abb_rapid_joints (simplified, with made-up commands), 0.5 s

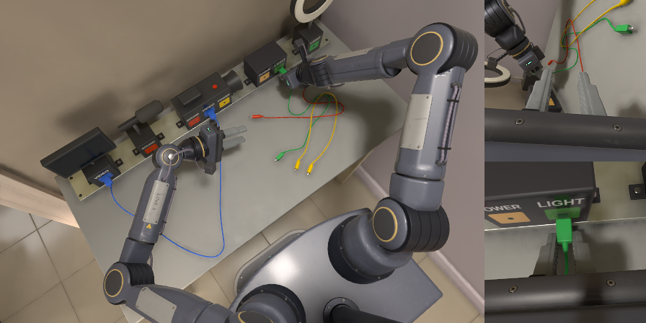R joints 31 48 14 93 59 -9 84, 623 -348 50, 64 1 -77, 1 -100 0, 16. L joints 38 102 84 86 125 -54 -137, 495 -79 132, -12 -94 -32, -25 34 -91, 29. Torso joints 519. Base. Camera 155 119 954, 31 -17 -94, -57 -82 -4
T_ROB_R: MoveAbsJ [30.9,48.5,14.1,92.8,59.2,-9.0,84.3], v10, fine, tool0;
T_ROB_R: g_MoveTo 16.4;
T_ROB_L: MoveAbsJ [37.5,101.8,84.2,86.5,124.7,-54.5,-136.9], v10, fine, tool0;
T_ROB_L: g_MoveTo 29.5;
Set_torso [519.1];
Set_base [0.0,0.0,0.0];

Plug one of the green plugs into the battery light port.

T_ROB_R: MoveAbsJ [28.9,49.1,11.9,90.9,61.1,-7.7,83.7], v20, fine, tool0;
T_ROB_R: g_MoveTo 0.0;
T_ROB_L: MoveAbsJ [37.4,101.9,84.2,86.1,124.8,-54.7,-137.1], v10, fine, tool0;
Set_base [-0.1,0.0,0.0];
